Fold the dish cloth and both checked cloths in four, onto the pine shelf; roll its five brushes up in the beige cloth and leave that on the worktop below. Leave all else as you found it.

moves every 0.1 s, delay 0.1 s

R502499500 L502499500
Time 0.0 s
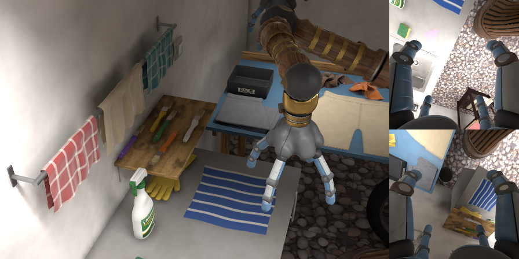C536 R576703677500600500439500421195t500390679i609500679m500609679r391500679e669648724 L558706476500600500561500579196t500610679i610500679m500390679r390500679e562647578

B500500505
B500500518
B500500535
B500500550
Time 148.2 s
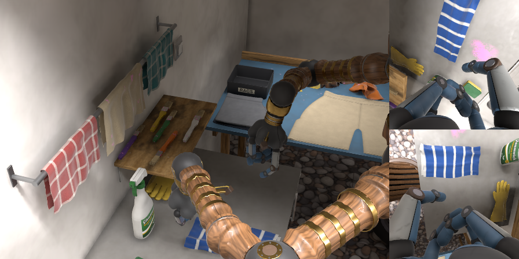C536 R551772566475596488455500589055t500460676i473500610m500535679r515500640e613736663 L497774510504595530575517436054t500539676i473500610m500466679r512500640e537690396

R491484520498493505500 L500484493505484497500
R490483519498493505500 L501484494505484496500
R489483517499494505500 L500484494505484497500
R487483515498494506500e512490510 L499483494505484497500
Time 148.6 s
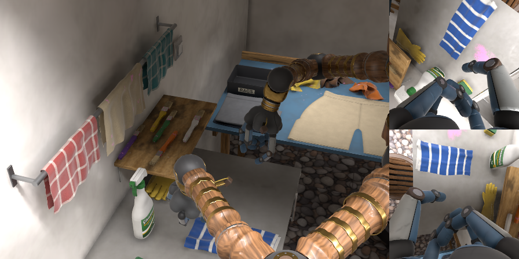C536 R546764576469593482445498583055t500460676i473500610m500535679r515500640e621733670 L496766507499592538591516462054t500539676i473500610m500466679r512500640e543689389

R486483513497496507500e515497508 L499482495507486497500
R485482513495499509500e519513501 L498482495510489498500
R484482511493501511500e522522497 L496482496513491499500
R483482512492502512500 L494482498515492500500
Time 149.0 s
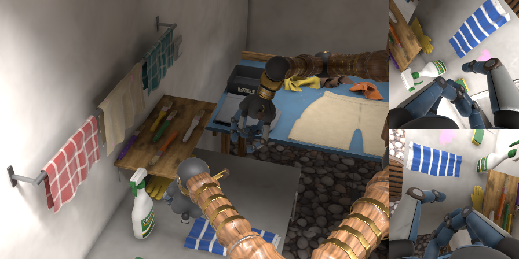C536 R539756581460588475442496581055t500460676i473500610m500535679r515500640e628733673 L495759505494587549597516483054t500539676i473500610m500466679r512500640e550690382

R481483512492502512500 L490482499515492500500
R478483512492502512500 L487483500515492500500e516525492
R477484513492503512500 L483484501515492500500e513524495
R476484514492503512500 L482484502514492500500
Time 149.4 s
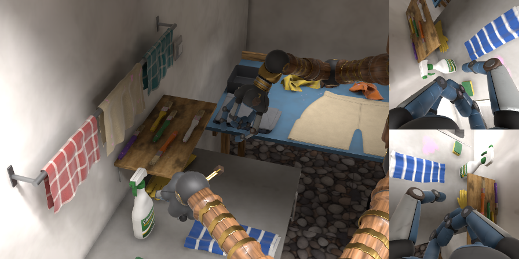C536 R528748586444576467445496583055t500460676i473500610m500535679r515500640e637741671 L489750505487574566598517499054t500539676i473500610m500466679r512500640e559700375

R476485512493502512500e511516492 L481484503514493501500
R475485513493502512500e508514492 L480484504513493501500
R475485512493502511500e505515491 L479485504513493500500
R475486512493502511500e502515489 L479485505513493500500
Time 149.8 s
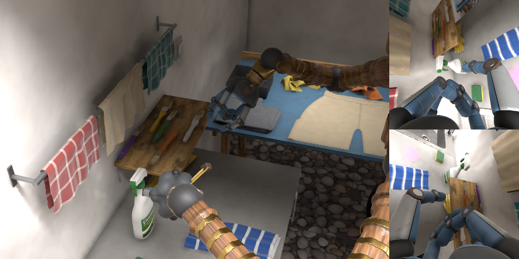C536 R516741592431562461448496585055t500460676i473500610m500535679r515500640e642747668 L479743507480560578598516514054t500539676i473500610m500466679r512500640e563710375

R475487511493502511500e501514489 L479486505512493500500
R475487511493502510500e499513490 L479486505512493501500
R476488510494502510500e496511490 L479486505511494501500
R476488510494502509500 L480487506511494501500
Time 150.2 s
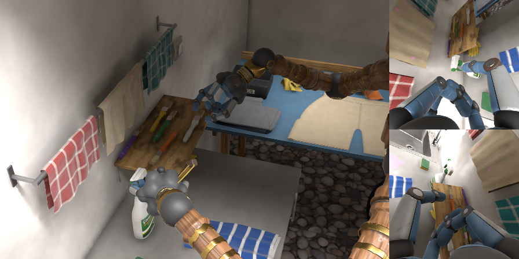C536 R505736596423549458450497587055t500460676i473500610m500535679r515500640e642752664 L470737509473546584596512525054t500539676i473500610m500466679r512500640e564719378

R477488510494502509500 L480487507511494500500
R478489509495502509500 L481488507510494500500
R479490508495502508500 L482489506509495501500e494512511
R481491507495502507500 L484489506508495501500e494511511
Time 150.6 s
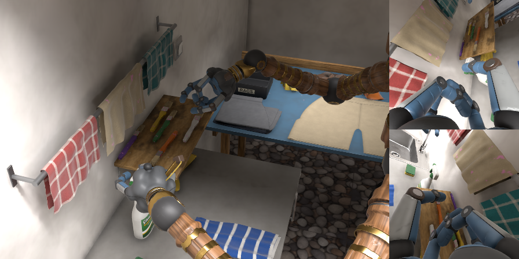C536 R494730600417535456453498588055t500460676i473500610m500535679r515500640e639756661 L460732512466533588594507534054t500539676i473500610m500466679r512500640e562727383

R482491508496502507500 L485490505508495500500e494512512
R483491507496502507500 L486490505508495500500
R484492506496501506500e492501496 L487491505507496501500
R486494506497501505500e492500497 L489492505506497501500
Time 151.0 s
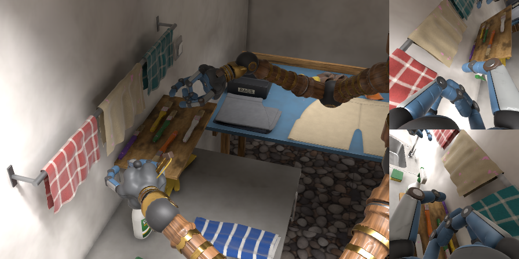C536 R484726604413523456455500589055t500460676i473500610m500535679r515500640e636757658 L451727515459521589591502542054t500539676i473500610m500466679r512500640e560731387

R493496504498501504500e495501497 L494495503
R499498501 L499497501501499500500
hold
hold
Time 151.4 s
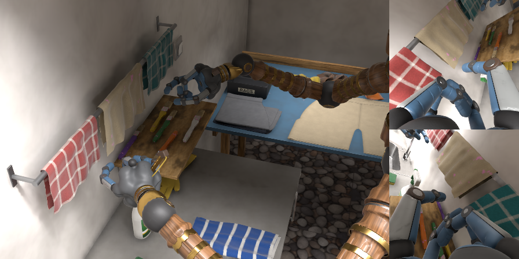C536 R480724605412518456456500590055t500460676i473500610m500535679r515500640e634758657 L448725516457517589590500544054t500539676i473500610m500466679r512500640e559734389

hold
hold
R499501500 L500501503
R498502499 L499501505
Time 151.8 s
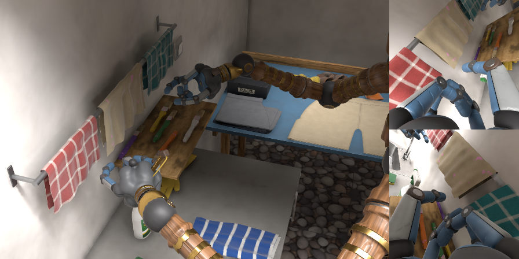C536 R480724605412518457456500590055t500460676i473500610m500535679r515500640e634758657 L448725516457517589590500544054t500539676i473500610m500466679r512500640e559734389

R496502498 L498502506
R495502497 L498502506
R495502497 L497502507
R494503497 L497502508
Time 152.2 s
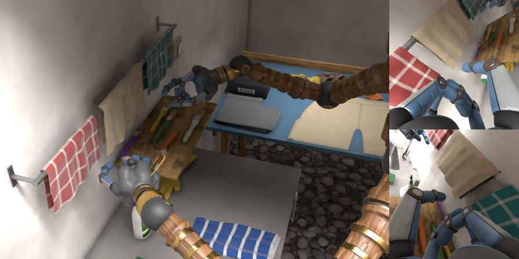C536 R478725604412518457456500590055t500460676i473500610m500535679r515500640e632758656 L447726518457517589590500544054t500539676i473500610m500466679r512500640e557734391

R493503497 L496503509
R492503496 L496503510
R492503495 L496503510
R491503496 L496503511
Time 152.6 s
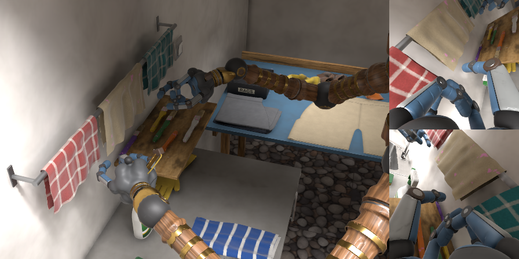C536 R474727603412518456456500590055t500460676i473500610m500535679r515500640e629757655 L444728522457517589590500543054t500539676i473500610m500466679r512500640e555735394

R491503496 L496502511e490498509
R491502496 L496502511e490497509
R490502496 L496501512e490498510
R490502495 L495501512e489499511
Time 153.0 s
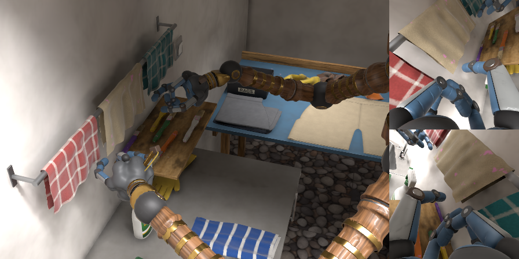C536 R469729600412518456456500590055t500460676i473500610m500535679r515500640e625757654 L442730527457517589590500543054t500539676i473500610m500466679r512500640e551734397

R489501496 L495501512
R488500497 L495500513
R489500496e487491500 L495500513
R491500496 L497500513
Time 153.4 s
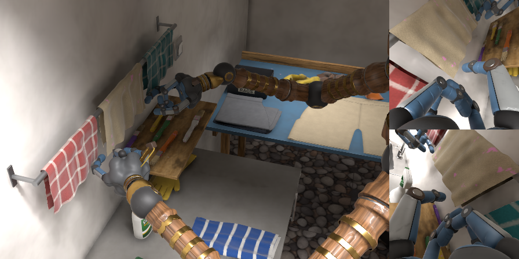C536 R463730598412518456456500590055t500460676i473500610m500535679r515500640e620755653 L438731533457517589590500543054t500539676i473500610m500466679r512500640e548734401

R494500494 L500499511
R497499493 L503498509
R499498491 L505498508
R499499491 L505499508
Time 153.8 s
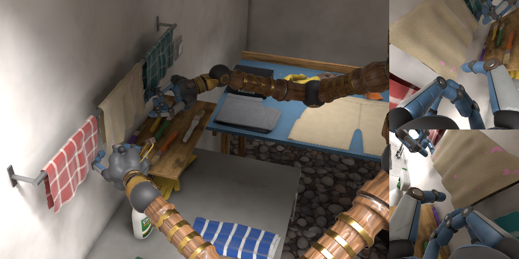C536 R459730596412518456456500590055t500460676i473500610m500535679r515500640e617754652 L438731537457517589590500544054t500539676i473500610m500466679r512500640e545733404

R499500492 L504499507
R499500492 L504499507
R499499493 L504499507e496497503
R500499494 L504499506e496497503
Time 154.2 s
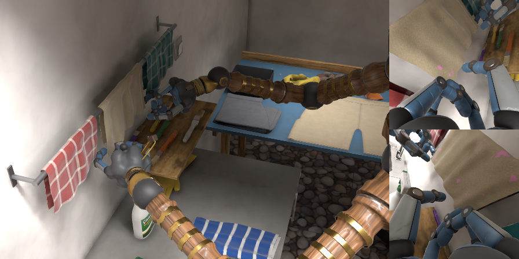C536 R458730592412518457456500590055t500460676i473500610m500535679r515500640e615754650 L439731540457517589590500544054t500539676i473500610m500466679r512500640e544732405

R501499497 Le497499504
hold
hold
hold
hold
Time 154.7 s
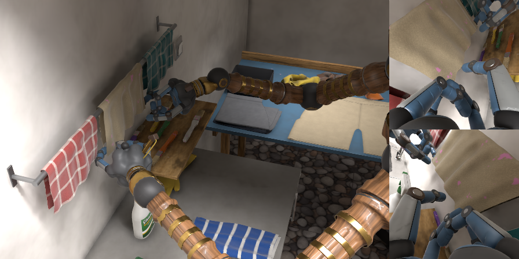C536 R458730590412518457456500590055t500460676i473500610m500535679r515500640e614755649 L440731541457517589590500544054t500539676i473500610m500466679r512500640e543730405

hold
Lt500495505m500506501
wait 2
Lt500495504m500506500
Lt500493502m500506500
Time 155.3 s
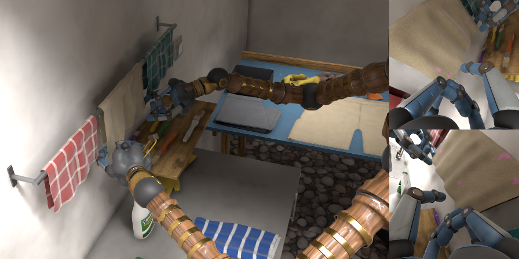C536 R458730590412518457456500590055t500460676i473500610m500535679r515500640e614755649 L439731541457517589590500544045t500535681i473500610m500471680r512500640e543730405

Lt500490501m500506500
Lt500486497m500506500
Lt500483495m500506500
Lt500482493m500506499
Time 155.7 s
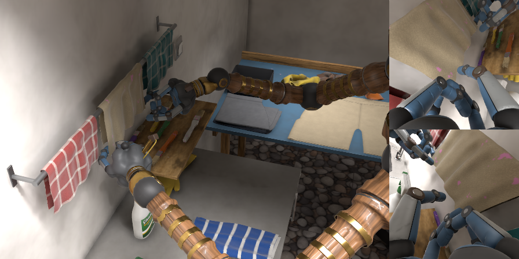C536 R458730590412518457456500590055t500460676i473500610m500535679r515500640e614755649 L439731541457517589590500544028t500525682i473500610m500477680r512500640e543730405

Lt500483492m500506499
Lm500507498
Lt500494497m500507498
Lm500508498
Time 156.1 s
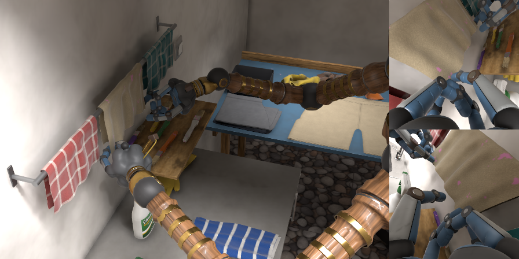C536 R458730590412518457456500590055t500460676i473500610m500535679r515500640e614755649 L439731541457517589590500544000t500503673i473500610m500484679r512500640e543730405

Lm500508497
Lm500509496
Lm500509496
L502498501
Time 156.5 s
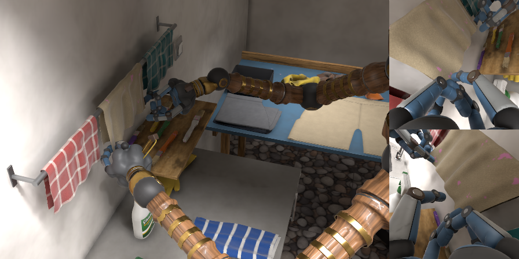C536 R458730590412518457456500590055t500460676i473500610m500535679r515500640e614755649 L439731541457517589590500544000t500504674i473500610m500486680r512500640e543730405

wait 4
Rt500505505m500494501
hold
Rt500505505m500494501
Rt500505504m500494500
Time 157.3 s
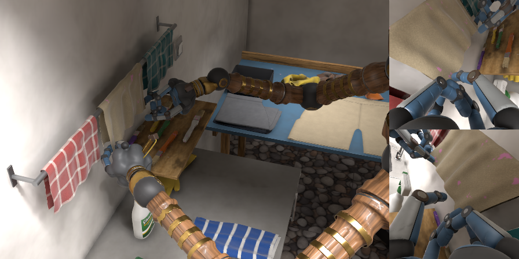C536 R458730590412518457456500590047t500464680i473500610m500530680r515500640e614755649 L440731541457517589590500544000t500505675i473500610m500486680r512500640e543730405

Rt500507502m500494500
Rt500511500m500494500
Rt500515497m500494500
Rt500517495m500494500
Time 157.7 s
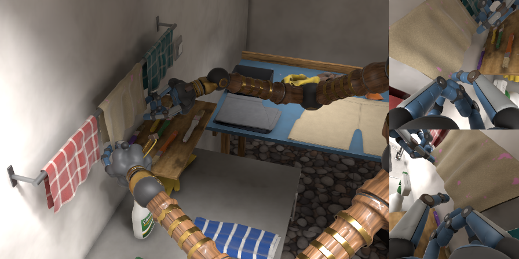C536 R458730590412518457456500590032t500473683i473500610m500524680r515500640e614755649 L440731541457517589590500544000t500505675i473500610m500486680r512500640e543730405

Rt500518493m500494500
Rt500517492m500494499
Rm500493499
Rm500492498
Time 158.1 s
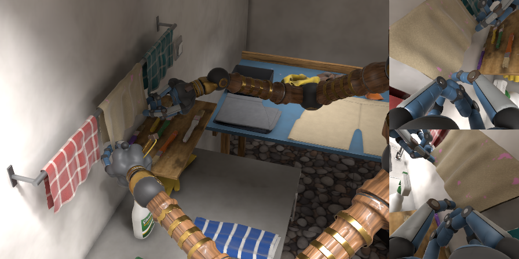C536 R458730590412518457456500590003t500495675i473500610m500517680r515500640e614755649 L440731541457517589590500544000t500505675i473500610m500486680r512500640e543730405

Rm500492498
Rm500490496
hold
hold
R503498499 L504498500
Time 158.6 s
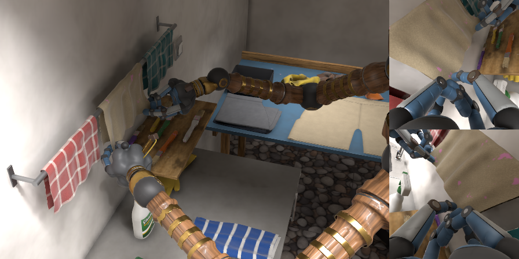C536 R458730590412518457456500590000t500496674i473500610m500513679r515500640e614755649 L440731541457517589590500544000t500505675i473500610m500486680r512500640e543730405

R506496499 L506497499
R508495498 L508495498
R509495498 L510494498
R510494498 L511494498
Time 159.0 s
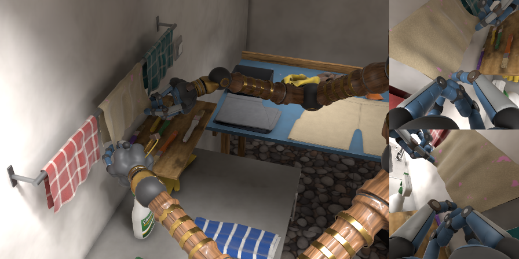C536 R459729590412518457456500590000t500496674i473500610m500512679r515500640e615755649 L441730541457517589590500544000t500505675i473500610m500486680r512500640e544730403

R511494498 L511494498
R511494497e502499502 L512493498
R511493496e501499503 L512492498
R511493497 L512492498e501493494
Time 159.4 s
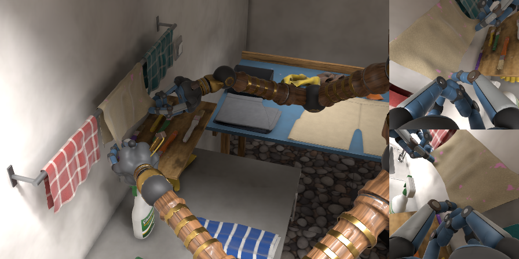C536 R463727588412518457456500590000t500496674i473500610m500512679r515500640e617757649 L445727539457517588590500544000t500505675i473500610m500486680r512500640e546728400

R511494497 L512493498e501493494
R510494498 L511493498
R510495498 L510494498
R508495498 L509495499
